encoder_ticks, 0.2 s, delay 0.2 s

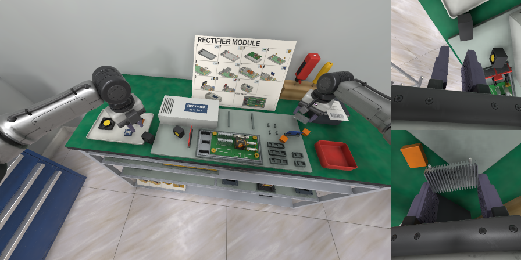R joints 88 52 -101 56 96 -79 -128, 615 -526 60, 0 0 -100, 76 65 0, 57. L joints 89 38 -86 95 90 -94 -82, 555 180 151, 0 0 -100, 64 -76 0, 21. Torso joints 278. Camera 230 -6 584, 55 -5 -84, -9 -100 0
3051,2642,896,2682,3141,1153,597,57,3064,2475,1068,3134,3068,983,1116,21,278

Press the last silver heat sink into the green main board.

3126,2723,887,2908,3070,1191,713,47,3064,2476,1068,3136,3067,984,1116,21,279
